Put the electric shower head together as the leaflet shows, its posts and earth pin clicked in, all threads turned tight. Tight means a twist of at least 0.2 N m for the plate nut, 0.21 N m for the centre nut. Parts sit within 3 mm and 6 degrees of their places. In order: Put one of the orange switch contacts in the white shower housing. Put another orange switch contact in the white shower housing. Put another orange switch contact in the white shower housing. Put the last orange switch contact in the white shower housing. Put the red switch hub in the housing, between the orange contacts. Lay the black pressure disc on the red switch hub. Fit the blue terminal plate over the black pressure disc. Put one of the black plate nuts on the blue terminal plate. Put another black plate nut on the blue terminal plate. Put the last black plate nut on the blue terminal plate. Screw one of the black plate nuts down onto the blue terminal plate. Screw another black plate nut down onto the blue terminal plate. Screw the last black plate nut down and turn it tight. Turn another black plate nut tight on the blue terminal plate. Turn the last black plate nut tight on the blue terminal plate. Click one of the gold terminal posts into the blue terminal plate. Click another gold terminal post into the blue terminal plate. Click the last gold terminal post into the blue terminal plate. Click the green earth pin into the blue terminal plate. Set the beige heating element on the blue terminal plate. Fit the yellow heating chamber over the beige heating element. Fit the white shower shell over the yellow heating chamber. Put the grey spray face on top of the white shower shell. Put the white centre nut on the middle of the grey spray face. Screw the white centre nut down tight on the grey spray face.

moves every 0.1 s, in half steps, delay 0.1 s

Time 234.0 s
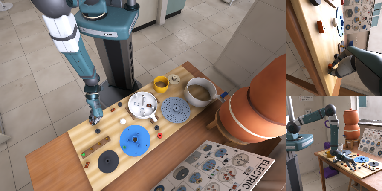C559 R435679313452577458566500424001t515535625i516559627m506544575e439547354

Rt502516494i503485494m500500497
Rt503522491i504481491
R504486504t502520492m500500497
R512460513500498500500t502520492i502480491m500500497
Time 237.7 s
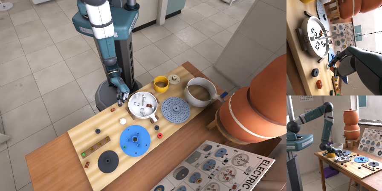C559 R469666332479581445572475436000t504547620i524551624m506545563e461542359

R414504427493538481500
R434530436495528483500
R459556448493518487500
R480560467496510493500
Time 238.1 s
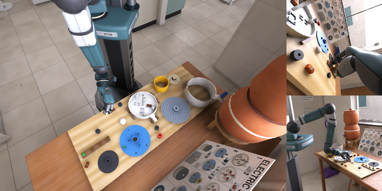C559 R454670319477582447551464422000t504547620i524550624m506545563e450550354

R490544484
R496522496
hold
R500500500500500500500
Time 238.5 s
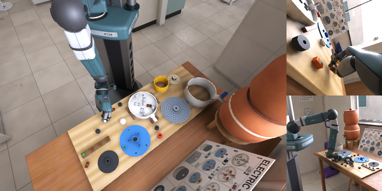C559 R453678315477582447548462421000t504547620i524550624m506545563e449557352

hold
hold
R500500500t512507499i495490496m500500499
Rt512504500i494493497
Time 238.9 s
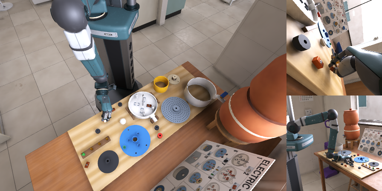C559 R453678315477582447548462421000t504547620i524551624m506545563e449557352

Rt512502501i495493497
Ri499492497
Rt513507500i500493498
Rt511508499i501493498
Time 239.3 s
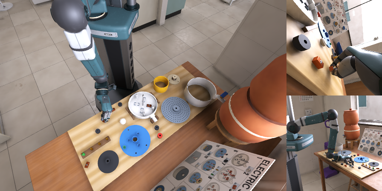C559 R453678315477582447548462421000t505537623i517555626m506545562e449557352

Rt508509499i501493498m500500501
Rt504509498
Rt504509498m500500502
Rt504508498
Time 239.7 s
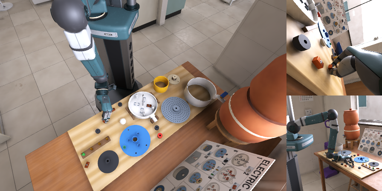C559 R453678315477582447548462421000t509536625i517557627m506545563e449557352

Rt503506499i500494498
Rt501502499i500498499m500500499
Rt500499500i500501500
Rt500497500i500503500
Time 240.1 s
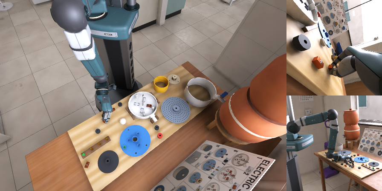C559 R453678315477582447548462421001t508535625i517558626m506545564e449557352

Rt500495500i500505500
Rt504489500i499511499m500500502
Rt506489499i498507499m500499507
Rt508490499m500499507
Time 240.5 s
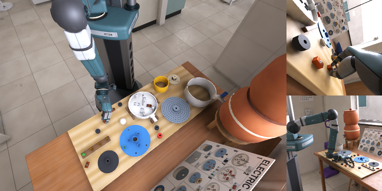C559 R453678315477582447548462421009t509531624i516565626m506544565e449557352

Rt508492500i499500500m500500503
Rt508493501i500499500m500500502
Rt508494502m500500502
Rt509495503
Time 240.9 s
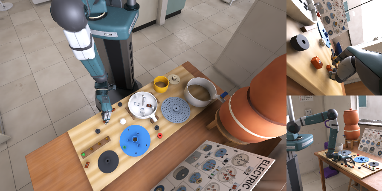C559 R453677315477581447549462421013t513527622i515567626m506543571e449556352

Rm500500502
Rt509495502m500500502
Rt509494502m500500502
Rt510494502m500500502
R501506501501498501500
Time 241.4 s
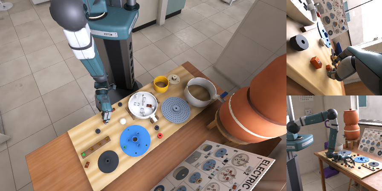C559 R452677315477581447549462421012t514527624i515567626m506543573e449556352

R506508500509488521500
R507510499519474543500t510494501
R507512499524466554500
R508512500524464551500
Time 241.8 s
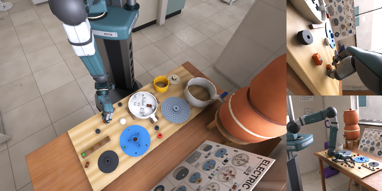C559 R453678315464579450568485428011t519528624i515567626m507543574e450550354

R506510500516476531500t505493501
Rt503492501
R500506503501498501500t501493501
Rt501494501
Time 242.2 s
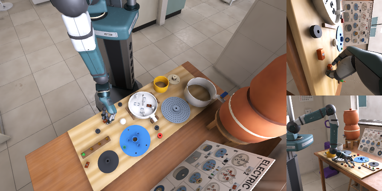C559 R453678315458577451576500435014t520526625i515567626m507543574e451547355

R501504501t500495501
Rt500496501
Rt499497501
Rt499498500
Rt499500500
R500500500t499501500
R500498500
Rt499503500
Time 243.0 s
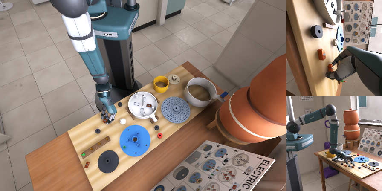C559 R453678315458577451576500435016t516524625i515567626m507543574e451547355

R500500500t499503499
R500504500t499503499
R500506500
hold
hold
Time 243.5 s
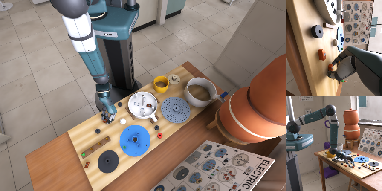C559 R453679315458577451576500435013t515527624i515567626m507543574e452548355

hold
Rt500505500i500494500
hold
Rt500505500i500494500
Rt501505500i501493500
Rt500505500i501493500
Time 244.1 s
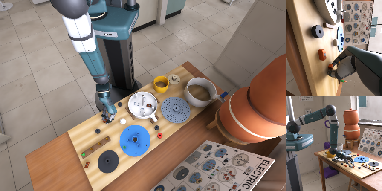C559 R453679315459577451576500435005t515532624i515562626m507543574e452548355

Rt500505500i501492499
Rt500501500i501493499
Rt500504498i501492497m500500499
Rt501509497i502489496m500500497
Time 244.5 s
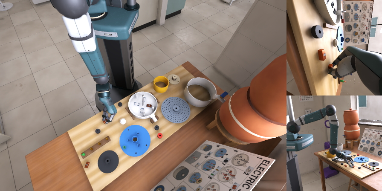C559 R453679315459577451576500435001t515534625i516558627m506543574e452548355

Rt501512496i502488496
R504490504t502512496i502489496m500500497
R518468513500496500500m500500497
R543448528500488500500t502509498i502490497m500500497
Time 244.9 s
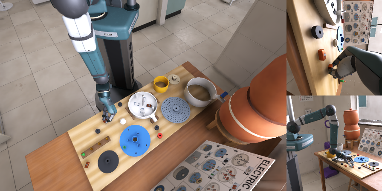C559 R454677316459577451576500435000t515535624i516557626m507543571e453545356

R571440548501480501500t501506499i501494498m500500497
R592448564501472501500m500500497
R602464575500468500500t501508498i501493498m500500497
R604480580500468500500t501509497i501492497m500501498
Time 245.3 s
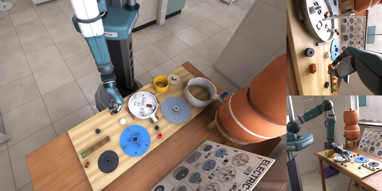C559 R470666326467577445586501448001t515534625i516557626m507544567e464534364

R604492583500466500500t501510497i501491497m500501498
R606500585500464500500t501510497i501489497m500501498
R607502586500462500500t502511496i502488496m500501498
R597510573500466500500
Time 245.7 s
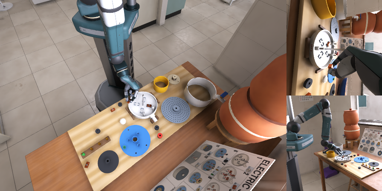C559 R491665343481577439596501471001t515535624i516557626m507545564e481534373

R582526549500474500500m500500499
R558536520500484497500
R528536498501496499500
R509526489t501510498i501491497
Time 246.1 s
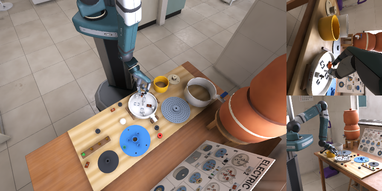C559 R506670351490576436599501486001t515534624i516556626m507545563e490540376

Rt501506498i501494498
Rt501506499i500496499m500500502
Rm500499503
hold
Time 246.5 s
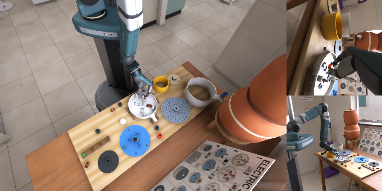C559 R506672350490577436599501486002t515534624i516557626m507545564e490541375

Ri501494498
hold
hold
R501514499497496503500
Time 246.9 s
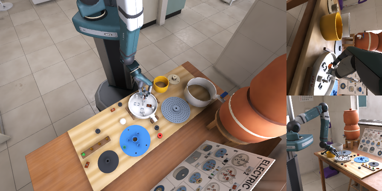C559 R506672350490577437599501486001t516534625i516557626m507544566e490541375

R503528497494492506500
R503528497494494506500
R500518497
R499508501
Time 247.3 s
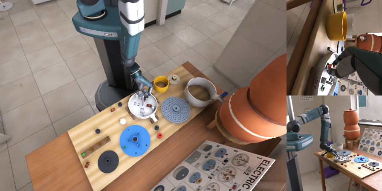C559 R507677349490574434599504489001t515534625i516557626m507544566e492547374

Rt501507498i501493498m500500501
R500502500t501508497i501492497m499500500
Rt502509497i502491497m500500499
Rt502510497i502490497m500501498
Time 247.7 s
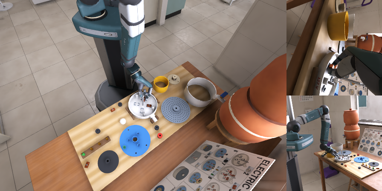C559 R507677349490574434599504489001t515534624i516557626m506544566e492547374

Rt502511497m500501497
Ri501489497
R501502501t502510497i501490497
hold
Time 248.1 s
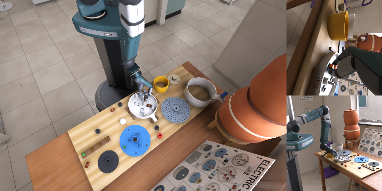C559 R507677349490574434599503489001t515535624i516557626m506545563e492547374

Ri502491497
R499502501t502509497
R496502501
hold
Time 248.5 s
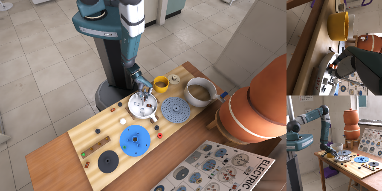C559 R507677349490574434599503489001t515535624i516557626m506545563e492547374

R497502497
R502502496t501507498i500493497
R503502497t501508498i500492497
R506500500t501509498i501492497
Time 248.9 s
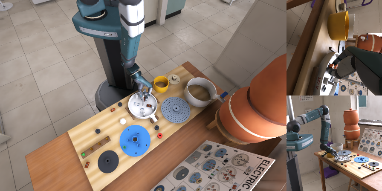C559 R507677349490574434599504489001t516534624i516557626m506545563e492547374

R503500500
R499500501t502508498i501493498
Rt502505499i501496499m500499501
Rt501505499m500499503
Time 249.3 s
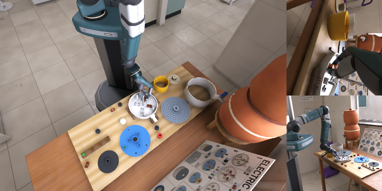C559 R507677349490574434599504489001t516535624i516557626m506545563e492547374

Rm500499503
Rm500500503
hold
hold
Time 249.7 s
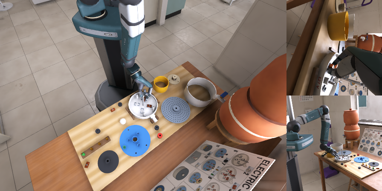C559 R507677349490574434599503489001t516535625i516558626m506544567e492547374

R500500503
R498500504
R496500501
R494502497
R497500494
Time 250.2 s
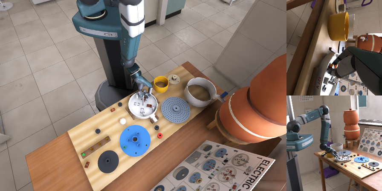C559 R506677349490574434599504489001t516535625i516558626m506544567e492547374

R504500493
R507502496t501506498i501493498
R507502502500498500500
R503500506t501508498i501493498m500500499
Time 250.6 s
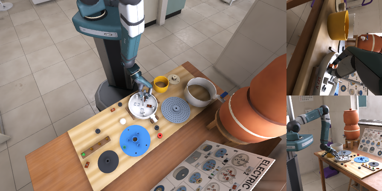C559 R507677349490574434599504489001t516534625i516557626m506544567e492547374

R498500507t501509497i501492497m500500498
R497500503t501510497m500500497
R497500497t501509497i501491497
Rt501507498i501492498m500500498
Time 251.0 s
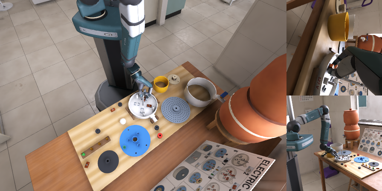C559 R507677349490574434599504490001t516535624i516557626m506544565e492547374

Rt501505499i501495499m500500499
Rt501504499m500500502
hold
Rm500500503
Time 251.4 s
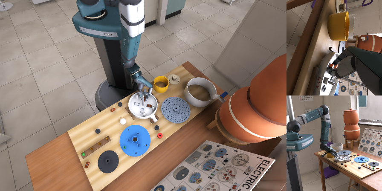C559 R507677349490574434599504490001t516535624i516558626m506544565e492547374

hold
Rt500504499i500496499
Rt500501500i500499500m500500499
Rt500499500i500501500
Rt500497500i500503500
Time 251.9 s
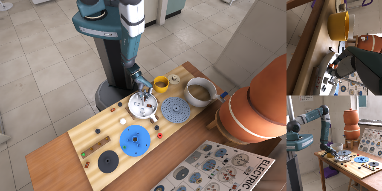C559 R507677349490574434599504490002t516534625i516558627m506544567e492547374

Rt500495500i499505500
Rt500494500i499507499m500500502
Rt500498500m500501504
Rt500501500i500502499
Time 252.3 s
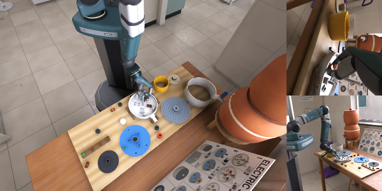C559 R507677349490574434599504489010t516529625i515564626m506544567e492547374

Ri500499500m500500502
Rm500500502
Rm500500502
Rm500500502
hold
R500496503m500500501
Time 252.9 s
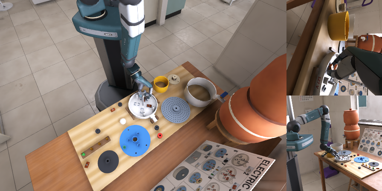C559 R507677349490574434599504489009t516530625i515564626m507545572e492547374

R500474508501500499500m500499501
R502446514503500497500
R503408511506504494500m500499501
R499380501509510495500m500499501
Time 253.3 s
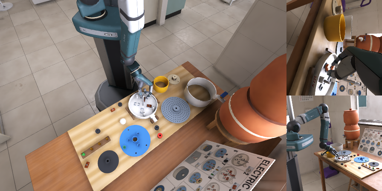C559 R507669351491575435599503489008t516530625i515564626m507544573e489535378

R486372483513520490500
R471384461517530489500
R448426428520544483500
R427468401523556481500
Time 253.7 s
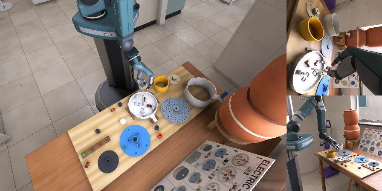C559 R503645346487582445596497473008t516530625i515564626m507543574e473512388

R415492385523562478500
R409496382520562478500
R406498385517560478500
R405498383516560476500
